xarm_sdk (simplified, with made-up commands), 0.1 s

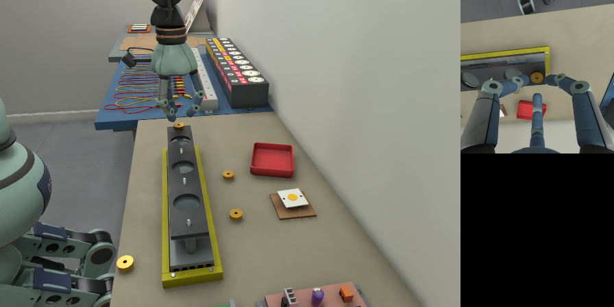R 345 -129 132, 1 -1 -100, 80 60 0, 33, tips 0 -25 147, 21 12 147, -21 12 147. Base. Camera 142 -744 414, 41 75 -52, 88 -47 1
arm.set_servo_cartesian([345.3, -128.6, 131.7, 179.8, 0.6, 126.5])
arm.set_gripper_position(196)
arm.move_thumb(0.0, -24.5, 146.9)
arm.move_index(21.0, 12.0, 146.7)
arm.move_middle(-20.9, 12.3, 146.7)
base.move(0.0, 0.0, 0.0)

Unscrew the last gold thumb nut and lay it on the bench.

arm.set_servo_cartesian([344.4, -126.5, 130.4, 179.4, 0.0, 98.6])
arm.set_gripper_position(202)
arm.move_thumb(0.0, -25.1, 147.3)
arm.move_index(21.7, 12.4, 146.9)
arm.move_middle(-21.4, 12.7, 146.9)
base.move(-0.2, 0.1, 0.0)
